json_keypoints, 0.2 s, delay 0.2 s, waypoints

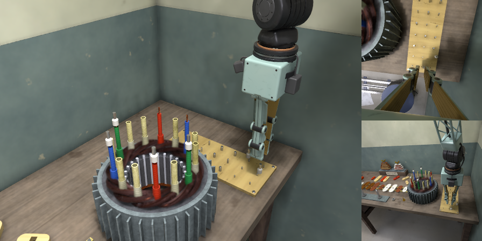R 696 -284 98, 0 2 -100, -1 -100 -2, 18. Camera 467 335 565, 52 -67 -52, -79 -61 -1
{"arm": {"points": [696.3, -286.0, 218.3, 696.2, -265.1, 98.6, 695.8, -303.1, 98.0]}}

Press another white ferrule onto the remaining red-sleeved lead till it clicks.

{"arm": {"points": [692.4, -296.5, 189.9, 692.9, -277.5, 69.9, 692.8, -315.5, 69.9]}}
